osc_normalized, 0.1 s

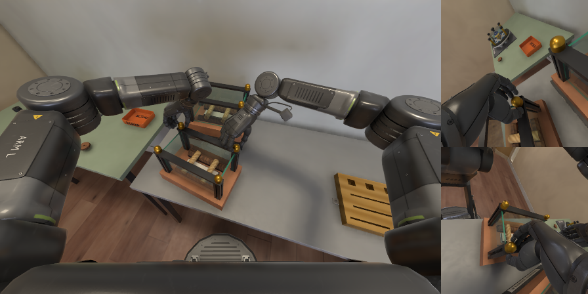R 420 -60 218, 0 0 -100, -50 87 0, 31, tips 15 24 124, 21 70 125, 4 70 125, -13 70 122, -28 72 109. L 538 161 218, 0 0 -100, -28 -96 1, 31, tips 15 -24 124, 21 -70 125, 4 -70 125, -13 -71 122, -28 -72 109. Base. Head 0 51. Camera 71 -1 654, 62 0 -79, 0 -100 0

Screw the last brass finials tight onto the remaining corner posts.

[0.002, 0.007, 0.001, 0.002, 0.006, 0.045, 0.36, 0.000, 0.000, 0.000, 0.000, 0.000, 0.000, 0.000, 0.000, 0.000, 0.000, 0.000, 0.000, 0.000, 0.000, 0.000, 0.002, 0.006, -0.001, -0.003, -0.006, 0.291, 0.36, 0.000, 0.000, 0.000, 0.000, 0.000, 0.000, 0.000, 0.000, 0.000, 0.000, 0.000, 0.000, 0.000, 0.000, 0.000, 0.000, 0.000, 0.000, 0.000, 0.000]
